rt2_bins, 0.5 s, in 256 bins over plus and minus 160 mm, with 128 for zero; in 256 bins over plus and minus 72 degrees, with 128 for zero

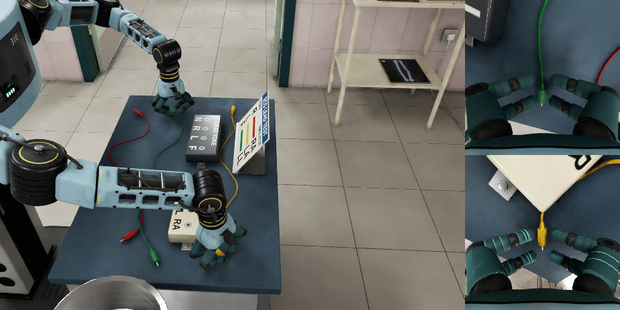R 633 -268 8, 8 9 -99, 67 73 12, 19, tips 19 -17 109, 19 18 110, -19 17 109, -19 -17 109. L 431 282 10, 1 -3 -100, -90 -43 0, 18, tips 19 17 109, 19 -17 109, -19 -17 109, -19 17 109. Base. Camera 700 -860 806, -5 76 -64, 100 6 0

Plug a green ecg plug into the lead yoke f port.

0 117 137 112 123 135 128 211 128 128 128 128 128 128 128 129 128 128 127 128 128 128 117 128 128 128 213 128 128 128 128 128 128 128 128 128 128 128 128 128 128 128
